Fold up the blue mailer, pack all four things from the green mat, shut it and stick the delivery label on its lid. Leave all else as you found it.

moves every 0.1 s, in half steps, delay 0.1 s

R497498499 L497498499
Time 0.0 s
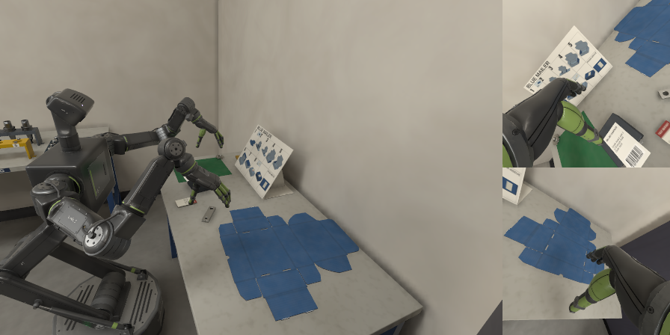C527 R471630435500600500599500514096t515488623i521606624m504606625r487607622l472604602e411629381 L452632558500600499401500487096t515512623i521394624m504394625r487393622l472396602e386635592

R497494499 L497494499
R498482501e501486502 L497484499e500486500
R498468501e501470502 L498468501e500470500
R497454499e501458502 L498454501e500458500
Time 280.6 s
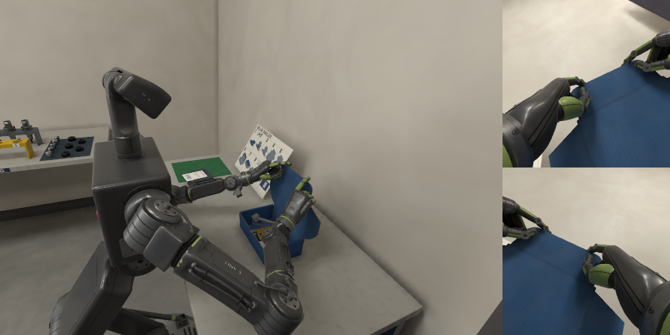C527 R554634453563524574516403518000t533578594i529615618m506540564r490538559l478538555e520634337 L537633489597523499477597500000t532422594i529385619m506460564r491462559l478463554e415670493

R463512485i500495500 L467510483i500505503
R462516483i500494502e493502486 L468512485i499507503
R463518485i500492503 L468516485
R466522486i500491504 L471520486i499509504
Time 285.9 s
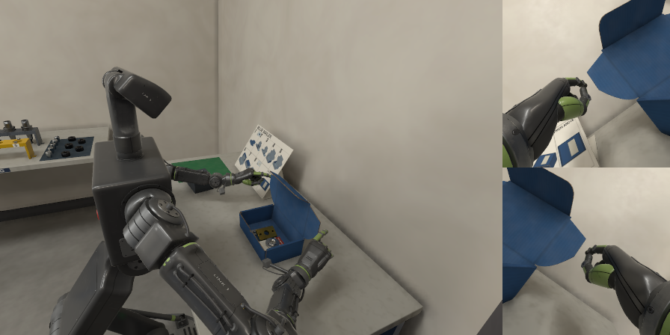C527 R568664419559550563534413536000t533578594i529610621m506540564r490538559l478538555e511626315 L521663522587550504450587497000t532422594i529390621m506460564r491462559l478463554e393649520

R498498505 L504498489
R499498512 L508498480
R496498515 L510498475500498500500
R493498517 L506496477
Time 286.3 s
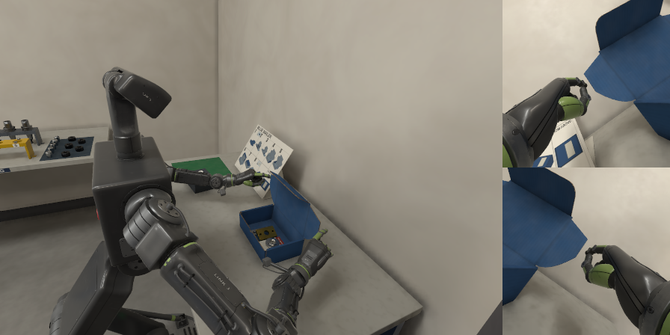C527 R568664422559550563534413536000t533578594i529610621m506540564r490538559l478538555e512627317 L523663519587550504450587497000t532422594i529390621m506460564r491462559l478463554e394653517

R489498519 L491498478
R486498516 L474496479
R476498505 L468498476
R468498494 L471498472
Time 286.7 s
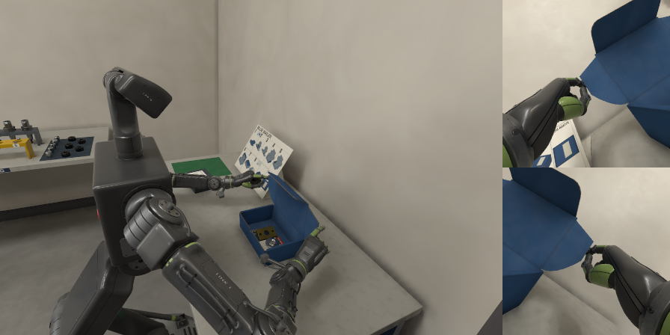C527 R565664425559550563534413536000t533578594i528610622m506540564r490538559l478538555e512629318 L519663515587550505450587497000t532422594i527391622m506460564r491462559l478463554e390658511

R463498489e496492488 L475500468i502499500
R460498495 L480500463i503499500
R459500503 L484500459i504498499
R455500509497498499500 L488500457
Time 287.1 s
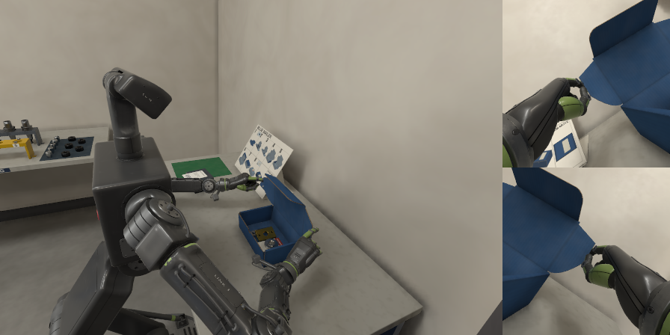C527 R557665423560550563535413535000t533578594i526610621m506540564r490538559l478538555e510628316 L514664507587549505451587496000t532422594i526390621m506460564r491462559l478463554e385663503

R458500514i504501499 L491502460i505499499
R461502517i504500500 L497500462i505500500
R463504520i505500500 L497494463i505501500
R466502521i504499500 L498488465i504502501
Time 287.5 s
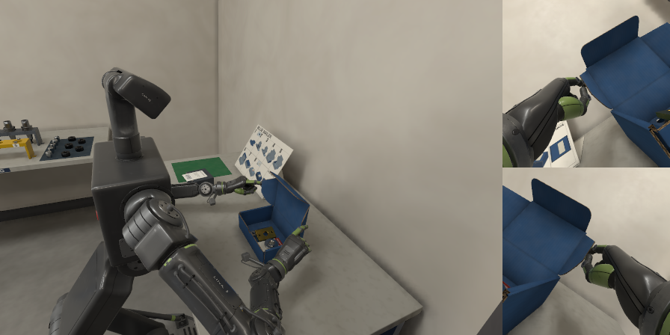C527 R549665426559550563534413536000t533578594i529611621m506540564r490538559l478538555e510630317 L513663499587550505451587497000t532422594i530390621m506460564r491462559l478463554e384669492

R470494520 L503488465
R471486519 L509494464
R474486524 L515498463i501498499
R475492530i502500500 L519498466
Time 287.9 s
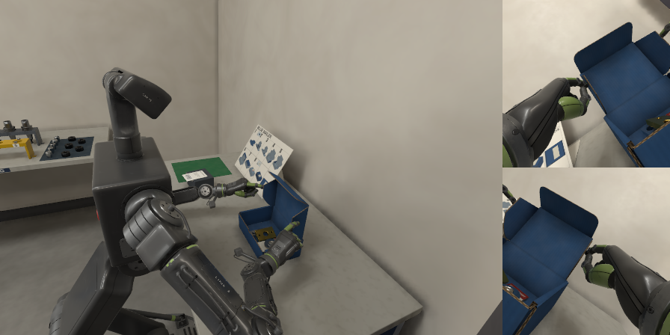C527 R544663430560550563535414536000t533578594i529608622m506540564r490538559l478538555e511632319 L515662493587550505450587497000t532422594i530392622m506460564r491462559l478463554e388675481

R478496537 L513496480
R486498538i501501500 L504498494i501498499
R493498526 Li501498499
Ri501502500 L498498505i500498499e502500499
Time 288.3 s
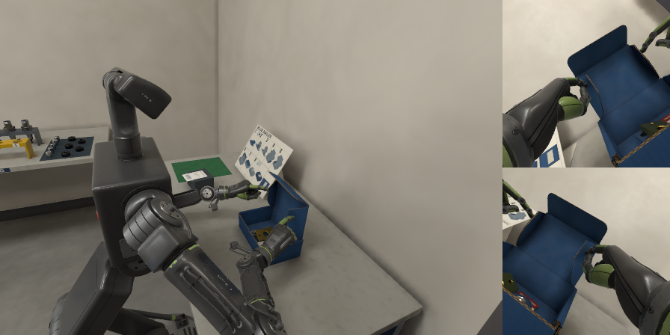C527 R541663437560550563535413536000t533578594i529609622m506540564r490538559l478538555e512636324 L517662491587550505450587497000t532422594i530390621m506460564r491462559l478463554e390676477

L498496528e498492528
R503498496 L498496555
R520498481i501502499 L497498571
R540496464 L495498572
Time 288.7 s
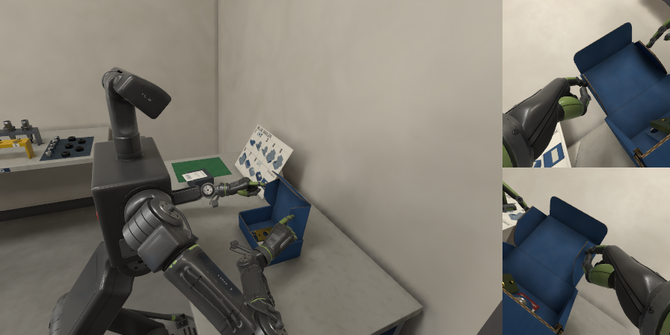C527 R543663435559550563534413536000t533578594i530611621m506540564r490538559l478538555e512635323 L517662500587550504450587497000t532422594i530389621m506460564r491462559l478463554e389672489

R551496455i500502499 L496496569i499501500
R552496452i499500499e497466470 L496496564i499501501
R552496452i499498500e497466472 L496498542
R548496456i499498501 L496498515
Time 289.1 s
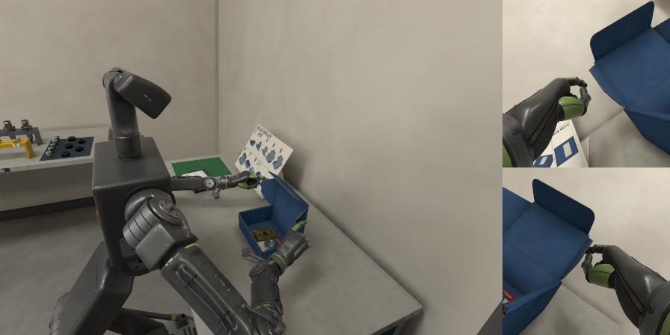C527 R554663426559550563534413537000t533578594i529611620m506540564r490538559l478538555e511628316 L516661513587550505450587497000t532422594i529390621m506460564r491462559l478463554e387659510

R528496471
hold
R499498498
hold
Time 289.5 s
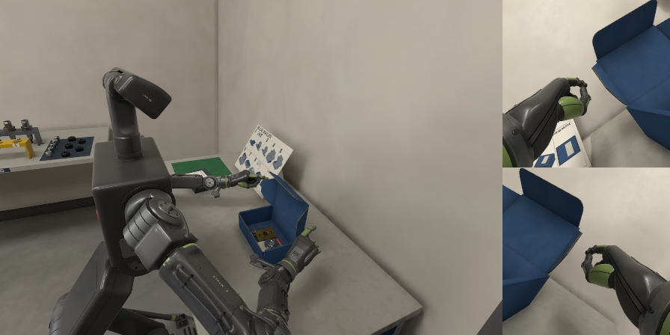C527 R558663422559550563534414537000t533578594i529610622m506540564r490538559l478538555e510626314 L516661513587550505450587497000t532422594i529390622m506460564r491462559l478463554e387659510

hold
L498498501t500506508i499501500m500501504r500501501
Lt497528524i496502501m500500522r500504512l501502504
Lt491556531i494503502m499474552r498492544l501502527
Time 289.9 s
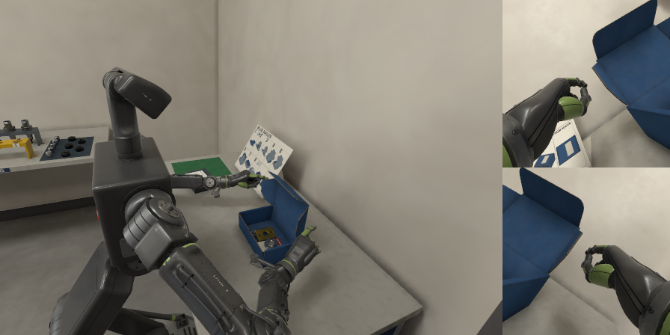C527 R558663422559550563534414537000t533578594i529610622m506540564r490538559l478538555e510626314 L516661513587550505450587497000t532430604i527391622m506462571r491464562l478463555e387659510

Lt487578521i494503503m498441555r497455561l498479550
Lt486559508i496503502m499442536r495430547l491441545
Lt490538497i498502501r498445519l492436522
Lt495516496m500481499r501474501l497454497
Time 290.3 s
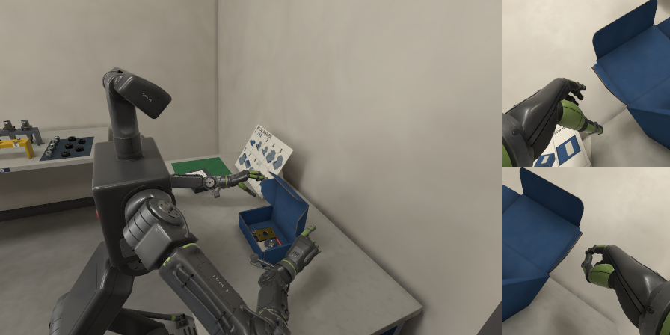C527 R558663422559550563534414537000t533578594i529610622m506540564r490538559l478538555e510626314 L516661513587550505450587497091t517505625i521394624m504404626r486405624l472415610e387659510

Lr501488498l501484494
Lm500493499l501493496
Lr500495499
Rt499493508i498499500m500499504r500500501
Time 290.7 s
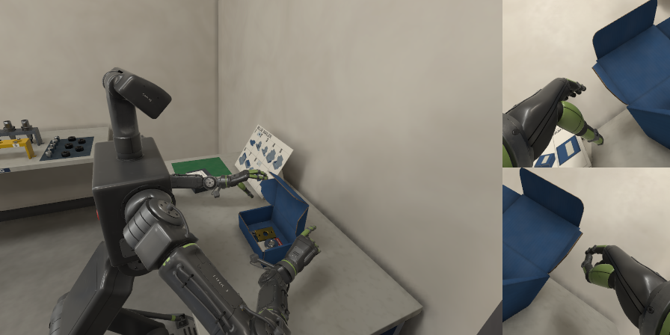C527 R558663422559550563534414537000t533578594i529610622m506540564r490538559l478538555e510626314 L516661513587550505450587497096t515512623i521394624m504394625r487393622l473399604e387659510

Rt497472524i496498501m500500522r500496511l501497505
Rt491443532i494497503m499526553r499507543l502497526
Rt486422521i494497502m499559555r497540561l498520549
Rt486441508i496497502m499558536r497566548l493560544
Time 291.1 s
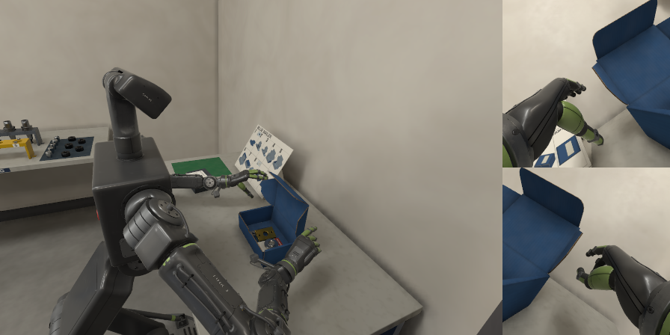C527 R558663422559550563534414537064t523513628i522607624m504577623r487556615l477543596e510626314 L516661513587550505450587497096t515512623i521394624m504394625r487393622l472398604e387659510

Rt490462496r497556520l492567521
Rm500519500r501529501l498543500
Rr501514498l500517494
Rt499497499r501509499l500507496
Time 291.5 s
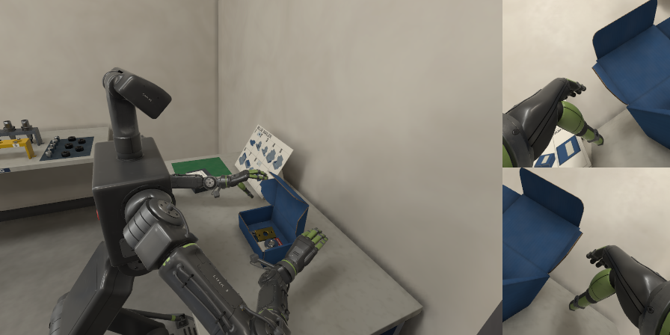C527 R558663422559550563534414537096t516489623i521606624m504604626r487601622l472600605e510626314 L516661513587550505450587497096t515512623i521394624m504394625r487393622l472398604e387659510

hold
R500496500501498502500t500510501i500495501m500494499r500494500l500495503 L499496498498502501500t500495501i500505501m500507500r500506500l500506503
R503488501504492513500t500517502i500488501m500488500r500489500l500489505 L504488500489510505500t500488501i500512501m500513500r500512500l500511505
R507480501507484523500t500515501i500486501m500488500r500489500l500489505 L508480503478518509500t500485501i500514501m500513500r500511500l500511505
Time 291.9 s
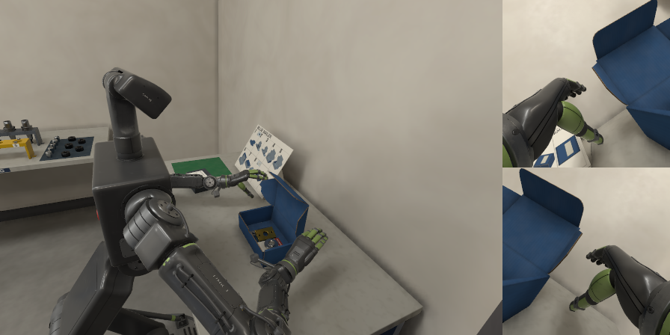C527 R559662422556552565537414537088t515497624i521599626m504600625r488599622l473596607e510625314 L517661513586551500449586496091t515507624i521401626m504400625r487400622l473405607e388656513

R510476502510480529500t500512500i500489500m500488500r500489500l500488503 L509474505472522512500t500487500i500512500m500513500r500511500l500512502
R510476502511478530500t500511500i500489500m500488500r500489500l500495501 L509476505470522512500t500488500i500511500m500512500r500512500l500505501
R508474503511478530500t500506500i500490500m500488500r500489500l500497500 L508476507472522512500t500498500i500505500m500507500r500508500
R509476500510480529500t500505500i500496500m500495500r500496500l500498499 L507476505472522512500t500489500i500504500m500502500r500507500l500500499
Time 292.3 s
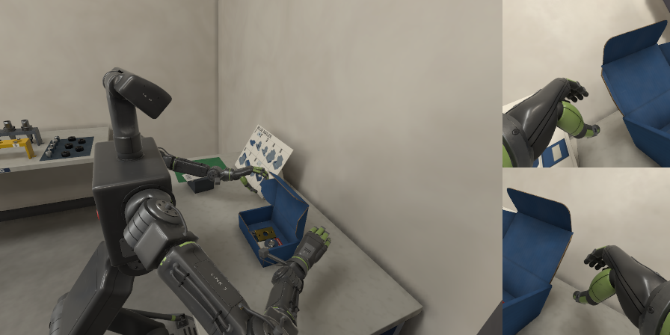C527 R560657423532556576549421538058t515511625i521584626m504585625r488585622l473585610e510621311 L519656513579556476440579488062t515492624i521415626m504415625r487414622l472414610e394634530

R508476503510480529500t500499500i500501500r500495500 L509478505471522514500t500495500i500504500m500504500r500504500l500503500
R510476502511478530500t500509499i500497499m500499499 L510478502470522515500r500504500
R510478502511478530500t500501500i500497500m500497500 L508478503470522515500t500492500i500505500l500501500
R510478502509480531500t500511499i500493500m500496500 L508480503471522514500t501478496i500511498m500506499
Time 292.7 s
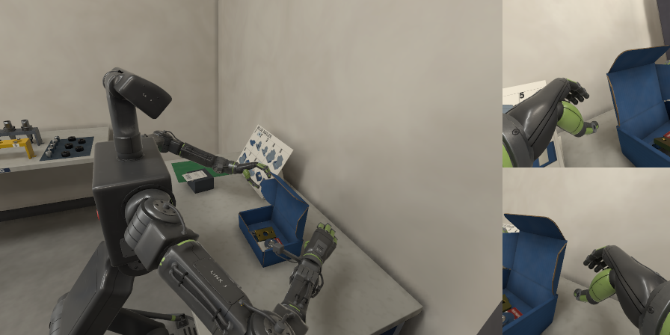C527 R562653424504555583559431542050t515516624i521580625m504581625r488581622l473583609e512616312 L521651513566555449429568483048t515483624i521420626m504419625r487419622l472417609e402618536

R509478505509480531500t500497500i500499500m500499500 L510480502470522512500t500495500i500503500m500502500
R509478505511480530500i500501500 L512480501470522512500t499508500i500497500m500499500
R507480505511478530500e531464536 L513480500471522514500
R508480507511478530500 L513480500471522514500
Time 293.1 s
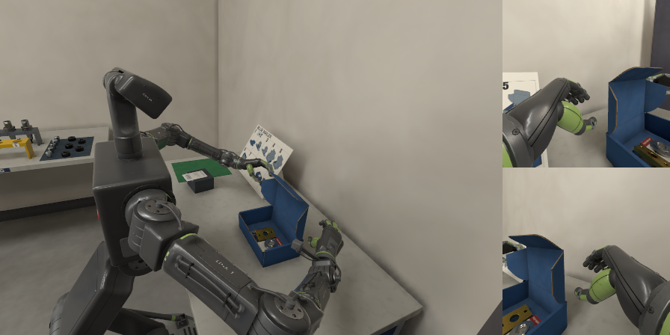C527 R563648426479547586566442548052t515514624i521580625m504581625r488581622l473583609e517609317 L524647513551548428420557482050t515485624i521420625m504420625r487419622l473417609e411611537

R507480510511478530500 L514480497470522512500
R504484513509480531500 L515484495470522512500
R504484516509480531500 L516486492470520512500
R504486518510480529500 L517490489472520512500
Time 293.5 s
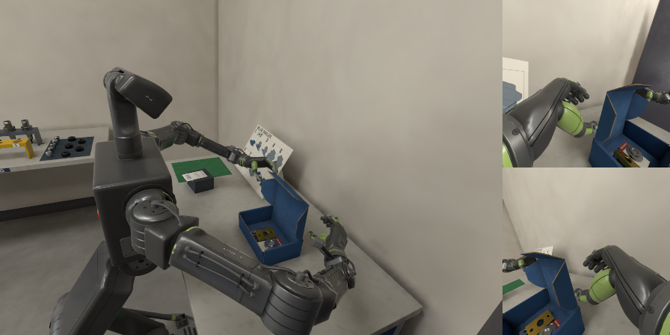C527 R563645429456534583570455555052t515513624i521580625m504581625r488581622l473583609e523605326 L527644511534534412413546484052t515487624i521420625m504419625r487419622l473417609e423610535

R501492520510478529500 L518492487472522512500
R500496522510478529500 L518496482473522513500
R498500532509480527500 L521498474473520513500
R494502538508484525500 L523502471476518510500
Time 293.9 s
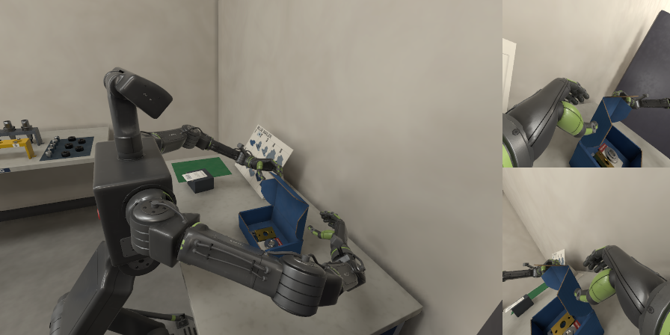C527 R563644434440520577569464563052t515513624i521580625m504581625r488581622l473583609e527608338 L530643508518520404407536490052t515487624i521420625m504419625r487419622l473417609e435613530

R493500526505490515500 L516502479485510505500
hold
hold
hold
